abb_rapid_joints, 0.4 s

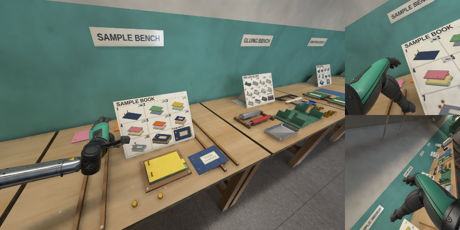R joints 45 78 66 144 81 -104 123, 203 -323 1458, 90 44 8, 42 -89 19, 96, tips 15 -12 123, 21 106 124, 4 106 125, -13 107 122, -28 104 102. L joints 91 60 -109 119 -8 -72 122, 589 223 975, 69 -1 -72, -67 -37 -64, 96, tips 15 21 118, 21 -114 119, 4 -115 120, -13 -116 116, -28 -114 96. Torso joints 262. Base. Camera 140 -13 1338, 85 -9 -53, -10 -100 1
T_ROB_R: MoveAbsJ [45.1,77.5,65.7,143.8,81.3,-104.0,122.7], vmax, fine, tool0;
T_ROB_R: g_MoveTo 96.0;
T_ROB_R: Set_thumb [15.0,-12.0,123.1];
T_ROB_R: Set_index [21.1,105.7,124.2];
T_ROB_R: Set_middle [4.0,106.3,125.3];
T_ROB_R: Set_ring [-12.5,106.7,121.6];
T_ROB_R: Set_little [-28.1,104.4,102.2];
T_ROB_L: MoveAbsJ [91.4,60.1,-109.2,119.2,-8.1,-71.9,122.0], vmax, fine, tool0;
T_ROB_L: g_MoveTo 96.0;
T_ROB_L: Set_thumb [15.0,21.3,117.6];
T_ROB_L: Set_index [20.8,-114.4,119.0];
T_ROB_L: Set_middle [4.4,-115.1,119.7];
T_ROB_L: Set_ring [-12.8,-116.2,116.2];
T_ROB_L: Set_little [-28.5,-113.5,95.6];
Set_torso [262.1];
Set_base [0.0,0.0,0.0];

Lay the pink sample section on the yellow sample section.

T_ROB_R: MoveAbsJ [45.2,77.5,65.8,143.8,81.3,-104.1,122.6], vmax, fine, tool0;
T_ROB_L: MoveAbsJ [91.5,60.1,-109.2,119.3,-8.1,-72.0,122.0], vmax, fine, tool0;
T_ROB_L: Set_thumb [14.9,21.4,117.5];
T_ROB_L: Set_index [20.7,-114.1,119.0];
T_ROB_L: Set_ring [-12.8,-116.1,116.2];
T_ROB_L: Set_little [-28.3,-113.7,95.8];
Set_base [2.0,87.4,-5.8];
